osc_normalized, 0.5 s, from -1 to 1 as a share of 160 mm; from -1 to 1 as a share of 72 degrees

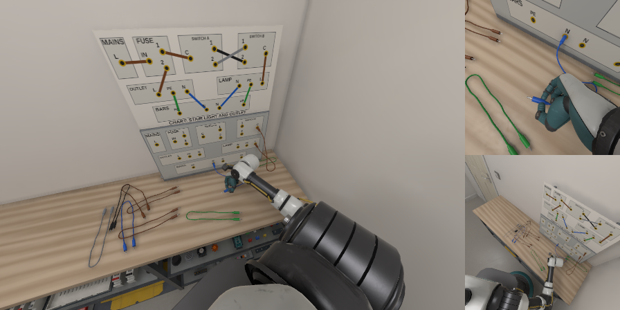R 405 -362 59, -20 46 -87, 89 -28 -35, 0, tips 18 36 106, 19 56 108, 7 45 63, -10 43 55, -22 42 50. Base. Head -43 43. Camera 51 -62 750, 53 -50 -68, -68 -73 0

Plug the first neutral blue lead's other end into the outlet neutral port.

[0.359, 0.031, 0.111, -0.082, -0.032, -0.382, 1.00, 0.002, 0.038, -0.026, 0.006, -0.031, -0.025, 0.000, 0.000, 0.000, 0.000, 0.000, 0.000, 0.000, 0.000, 0.000, 0.000, 0.000, 0.000, 0.000, 0.000]
